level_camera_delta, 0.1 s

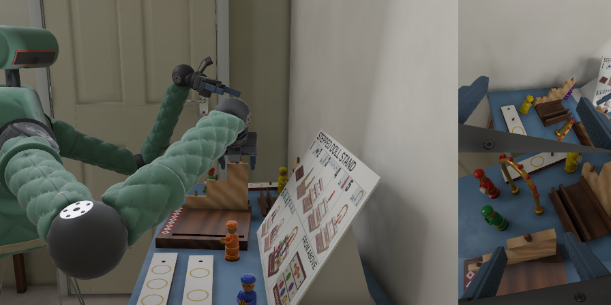R 22 307 1200, 7 75 66, 99 0 -11, 72. L -1 144 1602, 82 26 -51, -48 -15 -86, 110. Camera 468, 0 22 98, 100 1 0

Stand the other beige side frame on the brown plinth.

R510465496499512500503 L499500500500500500500
